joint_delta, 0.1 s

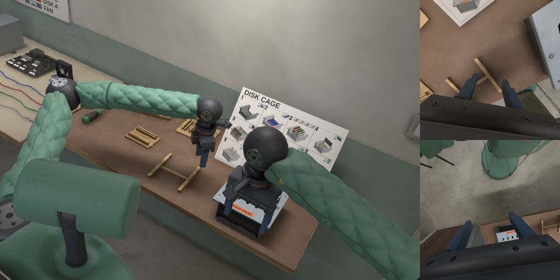R joints 133 60 -81 137 -40 103 -97, 361 -214 342, 0 0 -100, -4 100 0, 80. L joints 96 41 -85 111 98 -97 -151, 707 118 104, -1 1 -100, -66 -75 0, 52. Torso joints 504. Base. Camera -243 -410 1034, 70 37 -61, 55 -82 13

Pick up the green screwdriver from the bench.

R500501500500500500500500 L501560496510498498500500 B500500500
